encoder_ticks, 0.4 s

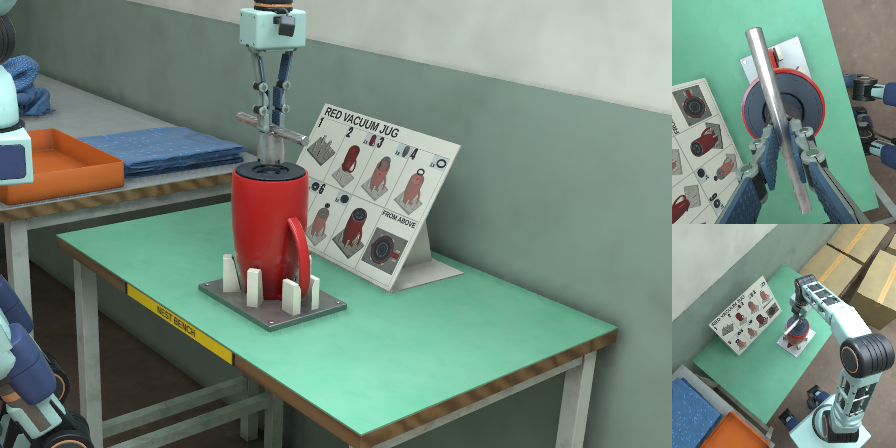R joints 37 24 17 98 -8 59 -116, 479 -203 1046, 0 0 -100, -99 -15 0, 16. Torso joints 387. Base. Camera -118 -1653 1391, 43 85 -32, 90 -44 5
2475,2322,2242,3162,1954,2719,725,16,387,0,0,2048

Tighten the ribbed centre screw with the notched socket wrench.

2471,2335,2239,3177,1948,2692,731,0,387,0,0,2048
